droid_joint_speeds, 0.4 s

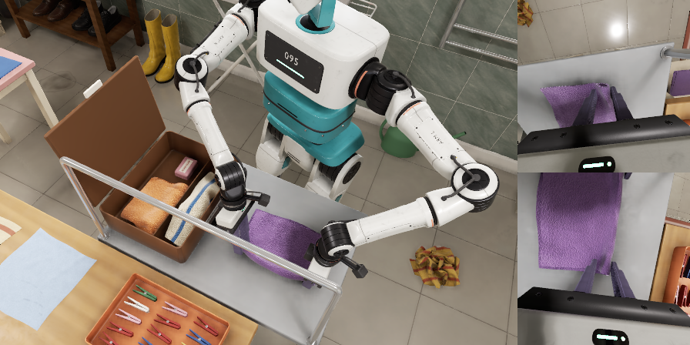R joints 85 -9 -109 64 -87 57 -37, 468 159 30, 7 25 -97, 93 33 15, 34. L joints 93 73 -117 107 -91 63 -37, 398 361 30, 1 -11 -99, 94 34 -3, 34. Torso joints 386. Base. Camera 829 547 1066, -44 -42 -79, -72 69 4

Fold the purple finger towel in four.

[0.07, 0.00, 0.00, 0.04, -0.04, -0.01, 0.05, 0.71, 0.09, 0.05, -0.02, 0.07, -0.09, 0.00, 0.05, 0.68, 0.006, 0.000, 0.000, 0.000]
